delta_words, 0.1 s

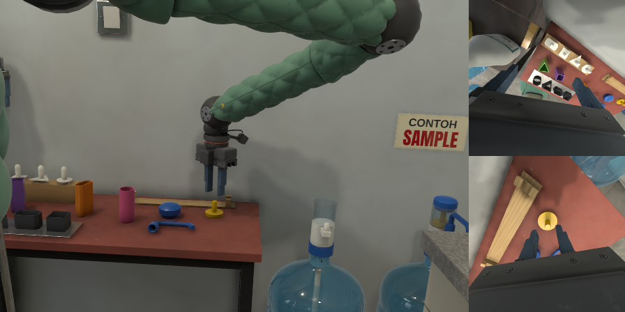R -35 382 1152, 0 100 0, 74 0 -67, 35. L -662 180 1187, 0 100 0, 95 0 30, 110. Camera 1238, 1 24 97, 100 -5 0

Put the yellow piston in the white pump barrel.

R down 4 near 1 tipaway 0 L right 0 tipaway 0
